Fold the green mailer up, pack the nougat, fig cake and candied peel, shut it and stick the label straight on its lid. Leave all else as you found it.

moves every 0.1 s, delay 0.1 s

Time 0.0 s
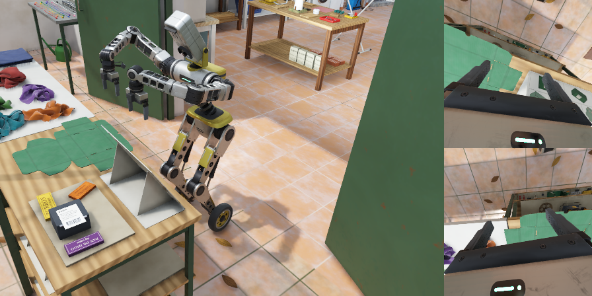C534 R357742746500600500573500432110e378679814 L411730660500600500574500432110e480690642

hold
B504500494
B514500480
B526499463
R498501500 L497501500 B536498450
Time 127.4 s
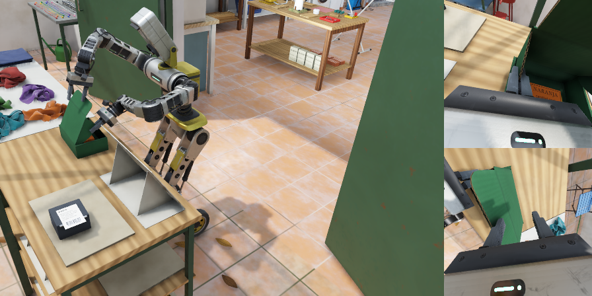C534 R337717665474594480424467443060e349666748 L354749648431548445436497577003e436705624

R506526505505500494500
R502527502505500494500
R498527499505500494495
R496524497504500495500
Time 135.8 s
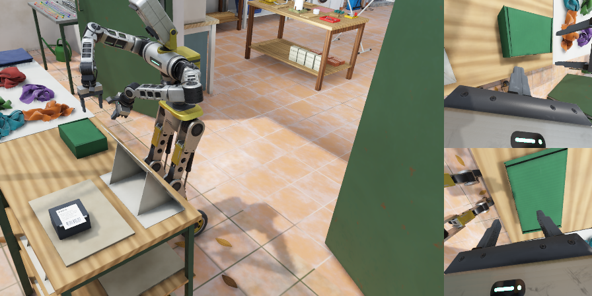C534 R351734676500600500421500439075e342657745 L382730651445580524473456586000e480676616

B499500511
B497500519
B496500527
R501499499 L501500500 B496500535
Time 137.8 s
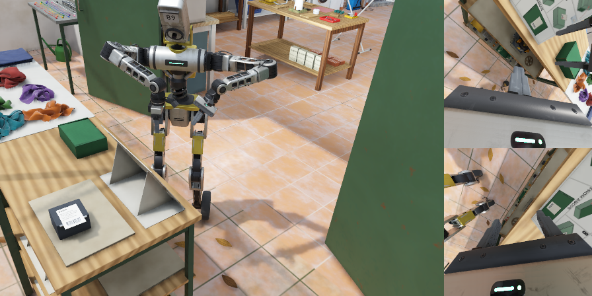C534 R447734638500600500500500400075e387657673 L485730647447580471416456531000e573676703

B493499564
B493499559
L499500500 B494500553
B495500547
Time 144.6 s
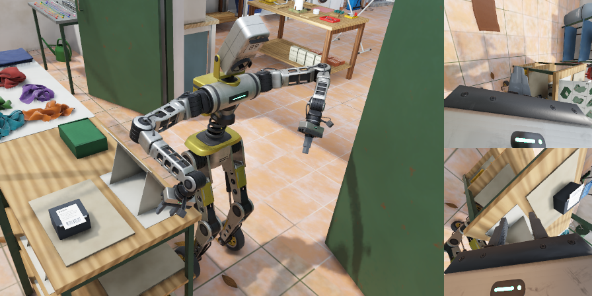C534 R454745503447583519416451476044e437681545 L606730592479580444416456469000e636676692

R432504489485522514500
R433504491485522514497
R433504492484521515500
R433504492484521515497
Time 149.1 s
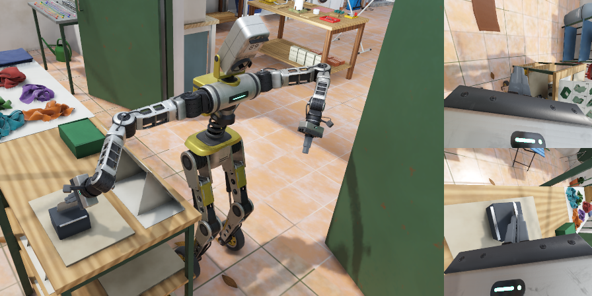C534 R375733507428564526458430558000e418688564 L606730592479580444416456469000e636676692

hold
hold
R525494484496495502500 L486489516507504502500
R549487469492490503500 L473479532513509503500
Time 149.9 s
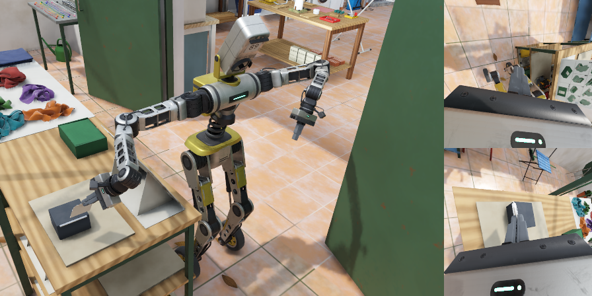C534 R401726490422562504451435559000e424686556 L591719609467589468414458472000e634670694

R556486465493486501500 L475479531513509504500e498488497
R557485466494485499500 L481484523510506503500e498490496
R559485469496484497500 L489491513506503502500
R560487477497483496500
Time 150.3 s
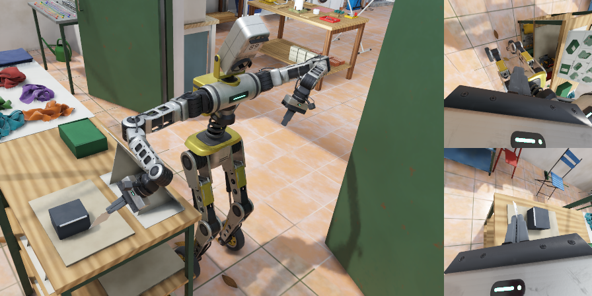C534 R427719475424562481439441552000e434684547 L581710621460591487413458475000e633666693

R557492501499481495500
R553496527501480493500
R548498542502480492500
R546499547504481491500
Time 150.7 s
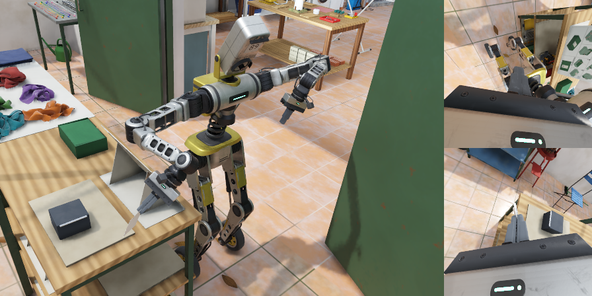C534 R452716479438568460421447532000e430684550 L581710622459591488413458475000e633666693

R546501549507481489500
R547502550510480489500
R547501551512480489500
R546501552513480488500
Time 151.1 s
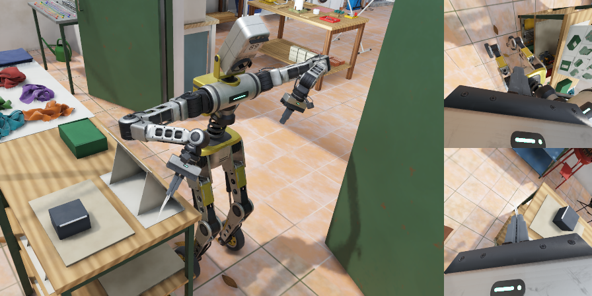C534 R473716501464580452409459500000e427684553 L581710622459591488413458475000e633666693

R546501553516481489500
R547501554518481490500
R547501554519481492500e515490487 Le500500501
R546501555519482493500e520486485
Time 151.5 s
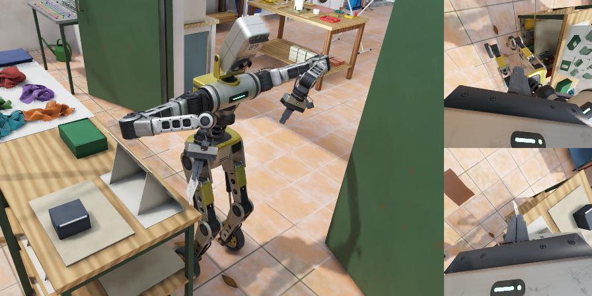C534 R494716524490593466409478465000e431682550 L581710622459591488413458475000e633666693

R545499555519483496500
R543500554519485499500
R535500545517488500500
R526499533513491500500
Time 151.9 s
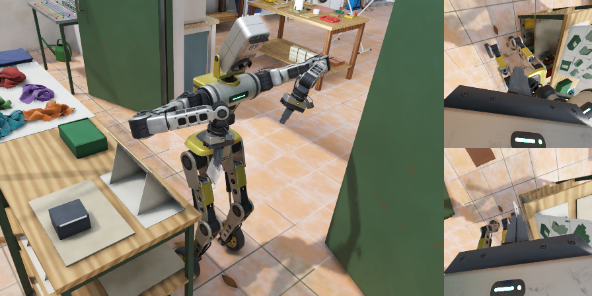C534 R513716548500600491420494440000e445675541 L581710622459591488413458475000e633665693

R514499518507495500500
R504500506503498500500
R500500501
hold
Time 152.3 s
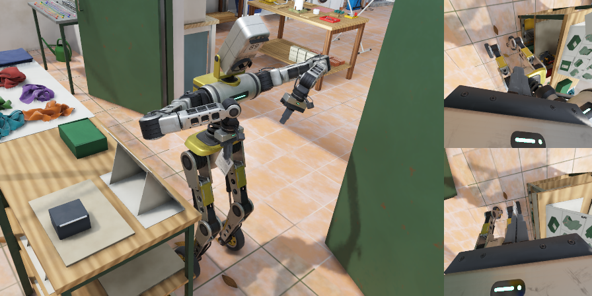C534 R518715554500600500425500434000e449674539 L581710622459591488413458475000e633666693

B499500500
B495500497
B487500491
B477500485
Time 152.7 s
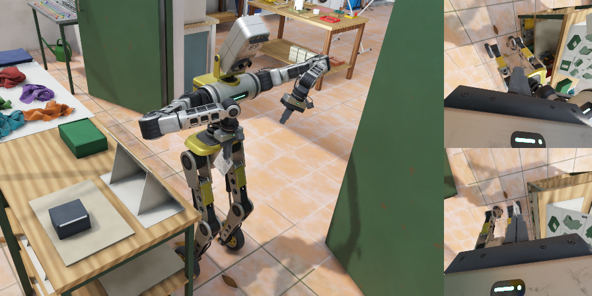C534 R517715555500600500424500435000e446674542 L580710622459591489413458475000e632666694

B468501479
B460501473
B452501468
L499500500500501500500 B446502465
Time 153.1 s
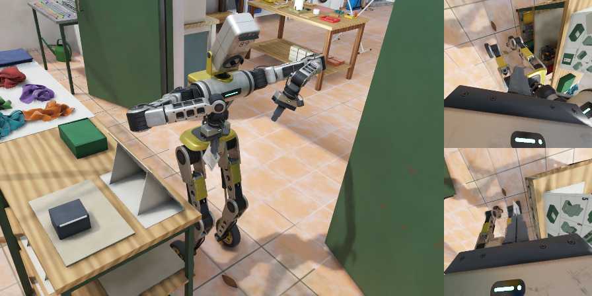C534 R500715567500600500420500441000e426674561 L568710629458591492411458481000e624666698

B441502461
B438502458
R499500500 B435503456
B433503456
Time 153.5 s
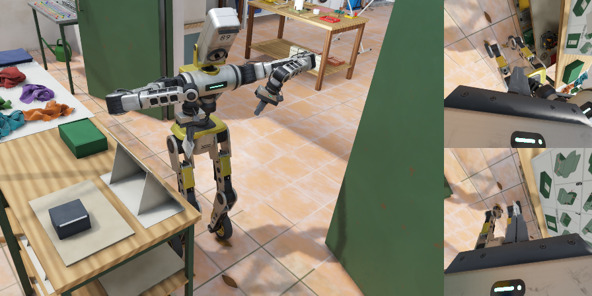C534 R473715591500600500413500451000e399674595 L548710644458591498410458493000e612665704

B433503456
B434503456
B437503457
B441502460
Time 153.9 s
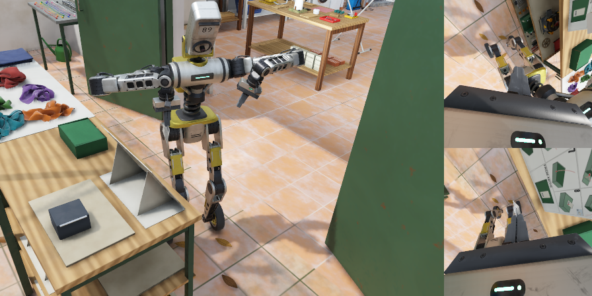C534 R447715621500600500407500464000e374675635 L528710663458591503410458506000e601665714

B446501464
B452501468
B459501473
B466501478
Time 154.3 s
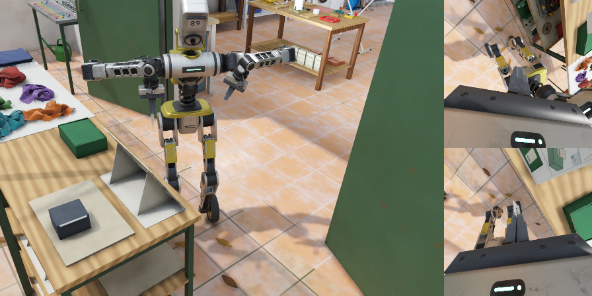C534 R429715647500600500403500474000e359675666 L515710680459591508411458516000e593665722

R501500499 L501500499 B475501483
R501500499 L501500500 B484500489
L501500499
B500500496
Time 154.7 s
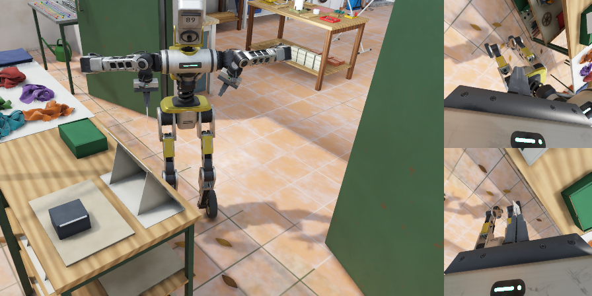C534 R423715658500600500402500478000e355674678 L510710688459591509412458520000e591666725

B502500490
B501500482
B501500475
B501500467
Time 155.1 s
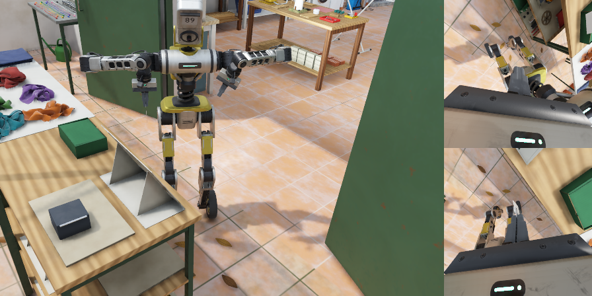C534 R420715659500600500402500482000e352674682 L508710685459591511412458523000e590666718

B502500460
B503500454
L499500500 B504500448
B504500442
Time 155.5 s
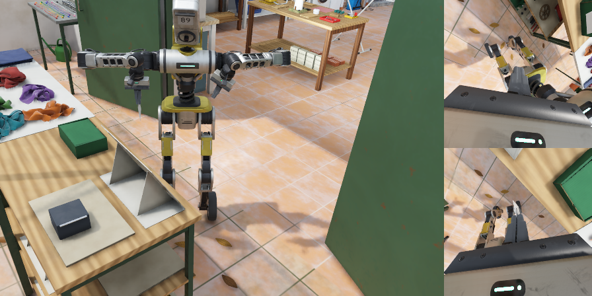C534 R409715665500600500400500495000e344674698 L500710679461591516416458534000e584665700

R499500500 B504499437
R499500501 B504499432
B505500428
B505500425
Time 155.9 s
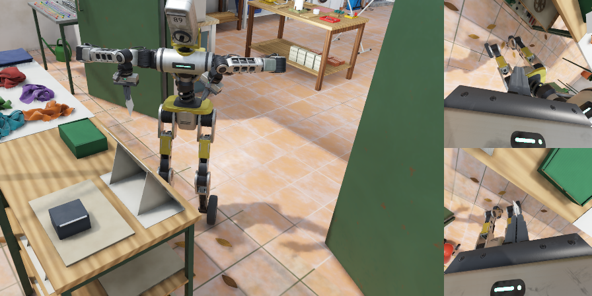C534 R394715676500600500401500515000e337675722 L485710671465591524425458551000e572665674

B505500423
B505500421
L499500500 B506499420
B506499419
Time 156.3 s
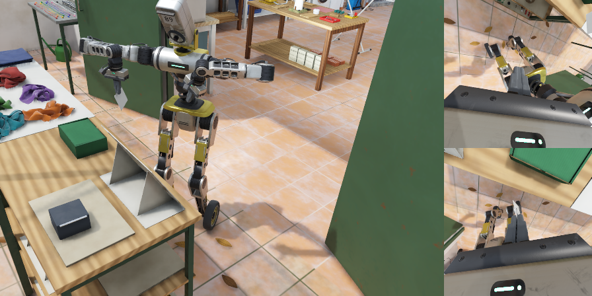C534 R379715693500600500408500539000e335675752 L467710666472591532439458567000e551665647

B505500419
B505500420
B505500422
B505499425
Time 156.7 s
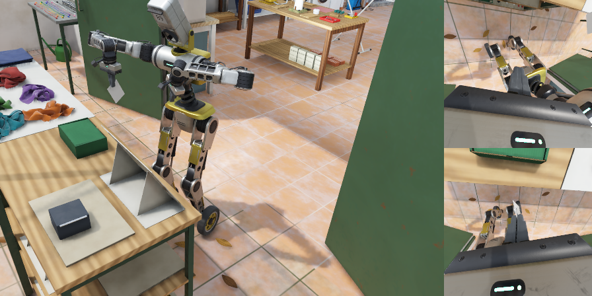C534 R369715713500600500420500560000e341675782 L447710666481591538458458580000e524665627

B505499428
B505500431
B504500436
L501500499 B504500441
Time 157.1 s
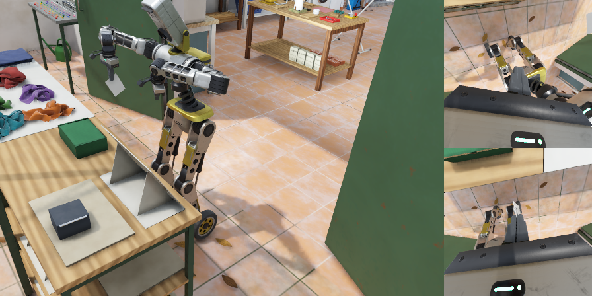C534 R364715733500600500436500576000e351675805 L430710670490591541477458588000e497665615

B504500446
B503500452
R500500499 B503500459
B502500466
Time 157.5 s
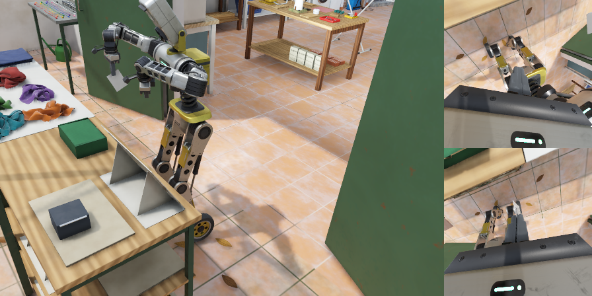C534 R363715748500600500449500586000e361674820 L418710674496591542491458590000e477665610

B502500473
B501500481
L501500500 B501500488
R500500499
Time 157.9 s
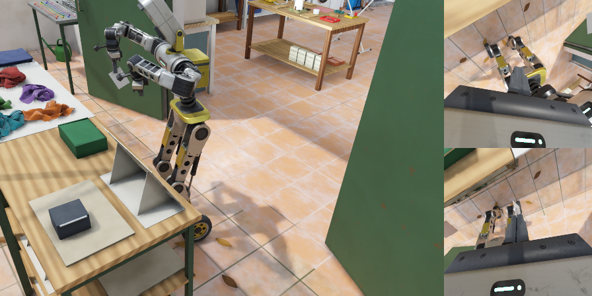C534 R364715755500600500455500589000e366674826 L413710678500591542498458591000e469666609

hold
hold
hold
hold
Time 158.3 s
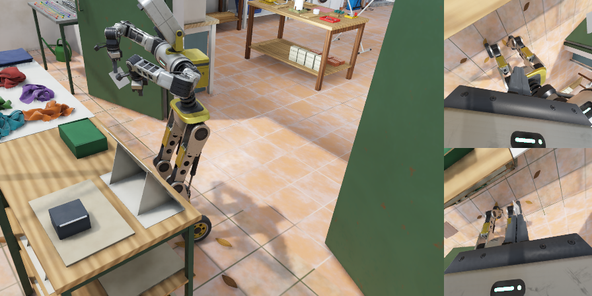C534 R364715755500600500456500590000e366674826 L413710678500591542498458591000e469666609

R490501478495486503500 L478510491500495500500
R480501455491472506500 L456520481499489500500
R476502447490468506500 L447525477499487499500
R477502448489468507500 L448524478499488500500e472503504
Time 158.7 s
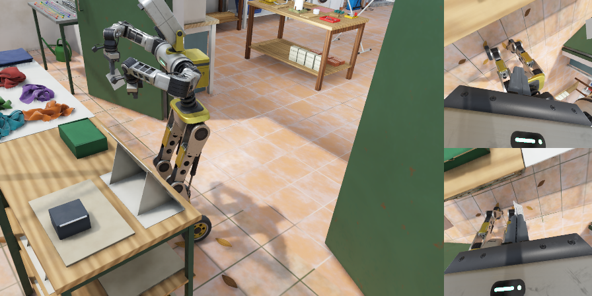C534 R358716743496600491433504574000e360674817 L401716672496591541488458590000e461667609

R478501449488468509500 L449523479499488501500e471503506
R478500448489468510500 L449524479499487501500e471504507
R477501447490468512500 L448525478499487501500
R477502447490469514500 L447524478500487501500
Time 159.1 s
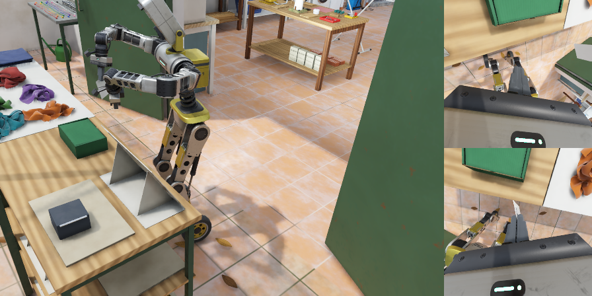C534 R348716720492596473406502533000e354676804 L378726663488591539472459587000e448669612

R478504449490469515500e491507472 L448523478500487501500
R479507450491470516500e493507475 L448523478500487501500
R479513452491471518500 L448524478500487501500
R479519453491472520500 L449523479500488501500
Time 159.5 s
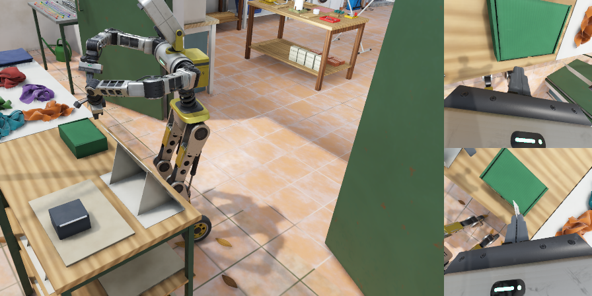C534 R338719697488589455403481489000e351680792 L355737653481591537456459580000e433676619

R480523454492473521500 L458518483500490501500
R481523456492474521500 L469514488500492501500
R485519464493478518500 L483507493500495502500
R489515474495484513500 L494502498
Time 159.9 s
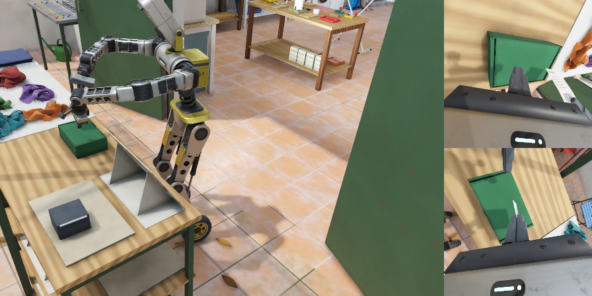C534 R330728678484578439424451457000e350689782 L339744647476591534446458573000e423682625

R494508486497491507500
hold
hold
R500500500
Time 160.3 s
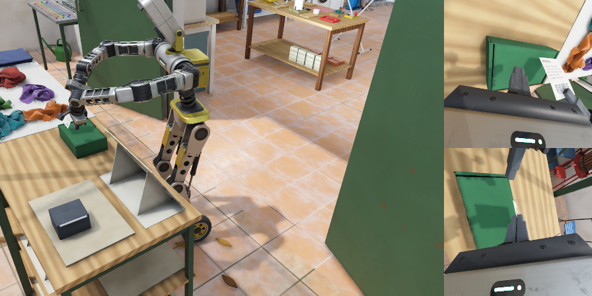C534 R328731673484574435434443450000e350691779 L338744646474590534446457572000e423682625

R501501499
R504506496
R509511493500499500500
R510514492
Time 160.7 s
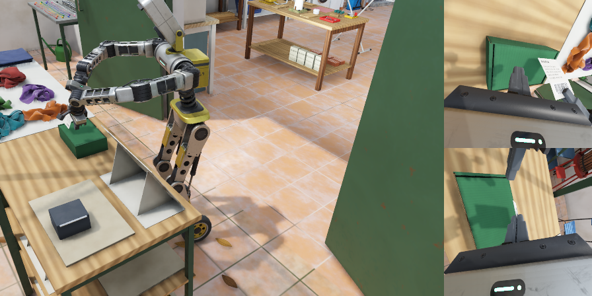C534 R329733671484574435434443451000e350692778 L338744646474590534446457572000e423682625

R508515494
R504513497
R502511500 L499501502
R506511504 L492507511
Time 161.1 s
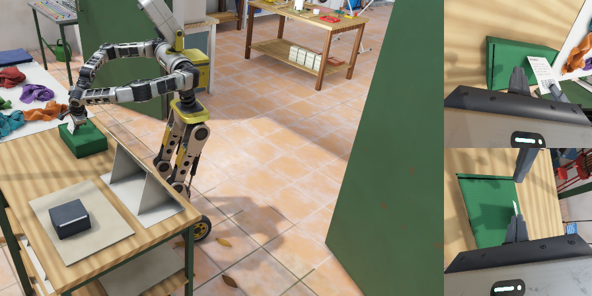C534 R332739669485574435435443450000e350695777 L338744646474590534446457572000e423682625

R511512509 L486513521
R512515510 L483516526
R512518509 L482516526500499500500
R510520507 L484518524
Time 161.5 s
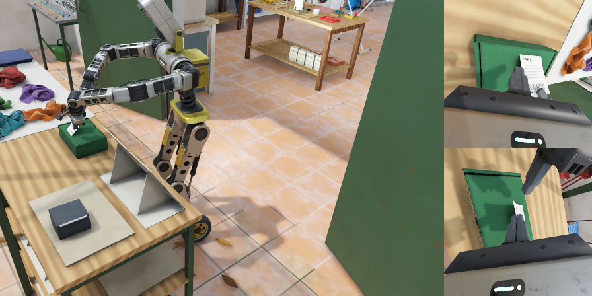C534 R336745673485574435435443450000e351698781 L332750656474590534445457572000e416686633

R507521506 L486520521
R505517504 L492520513
R504513503e501504503 L497518504
R503510502e500501500 L500513500
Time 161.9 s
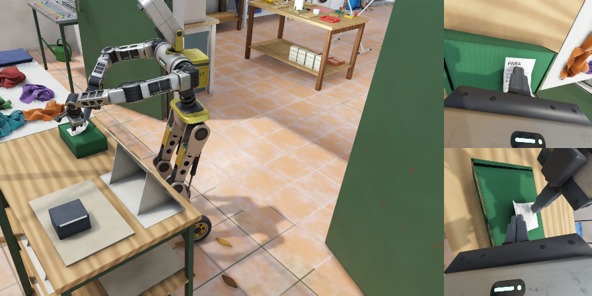C534 R339753675485574435435443450000e351701782 L327759663474591534445457572000e411692640

R502510502 L500508500
R502506501 L500505500
hold
hold
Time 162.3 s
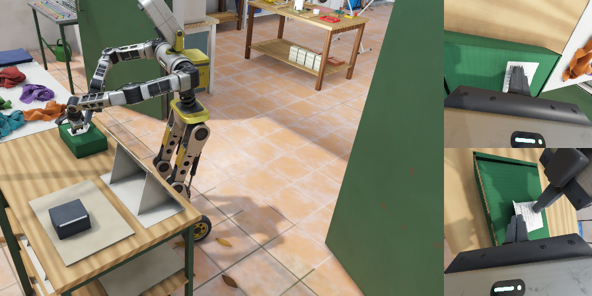C534 R340757675484574435435442451000e351702782 L327761663474590534445457572000e411693640

hold
R501501501501499500520
hold
R501500501500500499500
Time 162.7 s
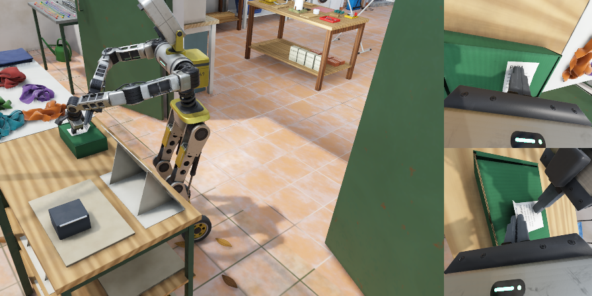C534 R340757676484574435436442450020e351702782 L327761663474590534445457572000e411693640

hold
R503500503
R510498508
R517491517500500500503
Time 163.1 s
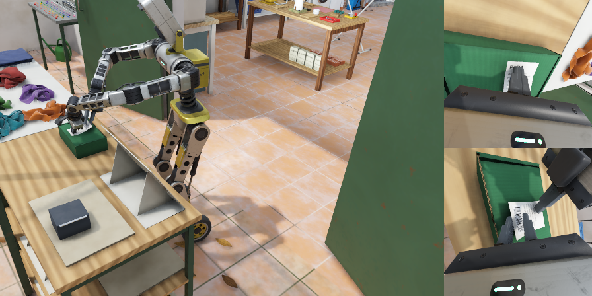C534 R343756678485574435435443450020e352702785 L327761663474590534445457572000e411693640

R520481525
R514476533500500500510
R503478539
R495480542501500500511 L501501500
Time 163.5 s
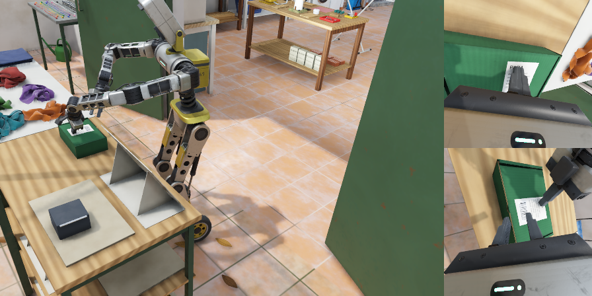C534 R348747692484574435435442450033e353698799 L327761663474590534445457572000e411693640

R491480543 L502495501
R492482539500499500506 L510491508
R494485531e514487532 L523491518
R496490520e509488518 L525499518
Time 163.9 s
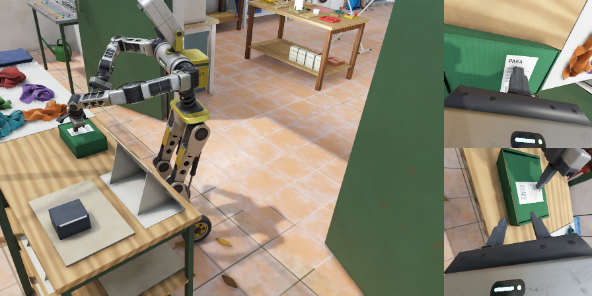C534 R345739709484574434436442450050e359692816 L332758667474590534445457572000e415688635

Re504496508 L514508509
R499500501 L504511503
L500509501
L500505500
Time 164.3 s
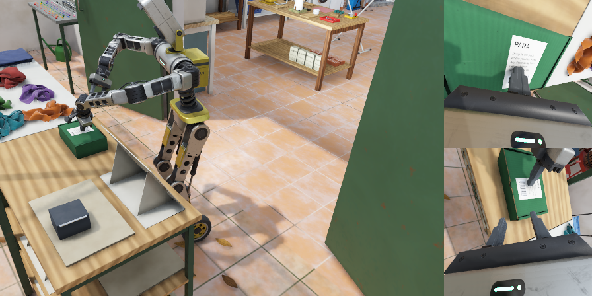C534 R345738711485574435436442450050e360691818 L336761670474590534445457572000e416688633

hold
L501501500
L502494501
L508490507
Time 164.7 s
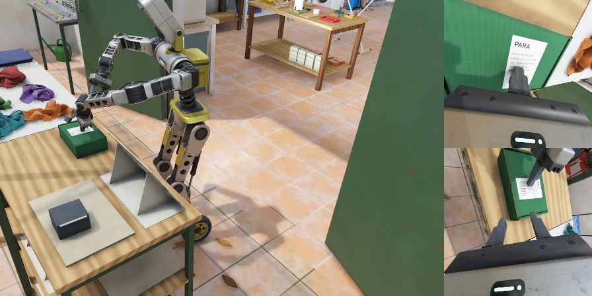C534 R345738711485574435435442450050e360691818 L336760670474590534445457572000e416687632

L518491514
L520499515
L511507508
L503511503e499500502
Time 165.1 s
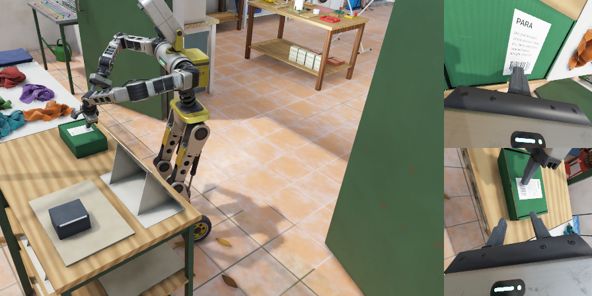C534 R345738711485574435436442450050e360691818 L343759675474590534445457572000e419684629

L501509501e497500503
L500504500e499501501
L500504500e499502501
Le500503500
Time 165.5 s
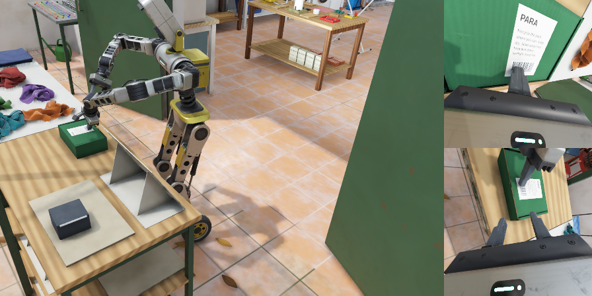C534 R345738711485574435436442450050e360691818 L343761675474590534445457572000e419684630

hold
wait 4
R499501500
R498501500
hold
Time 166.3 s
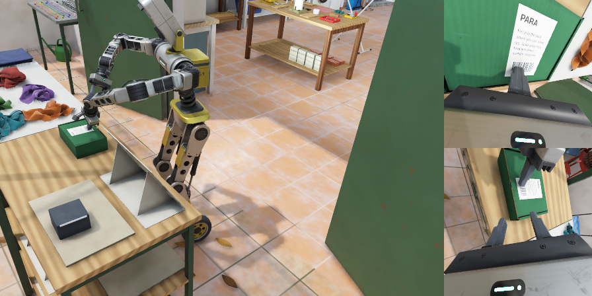C534 R345738711485574435436442450050e360691818 L343761675474590534445457572000e419684630

hold
hold
L505482498499500499510
L513461495499500499527
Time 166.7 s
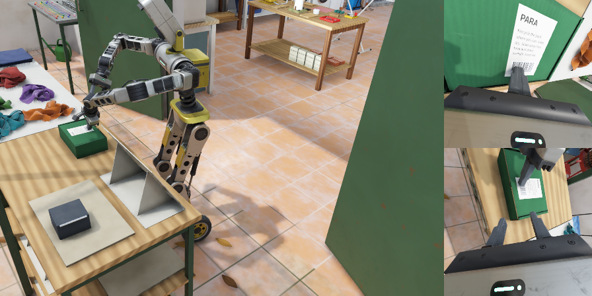C534 R344739711485574435435442450050e360691818 L344758675475591533445458572010e419682629

L525457490
L537466486501500500521
L542471483
L542473483500500500512
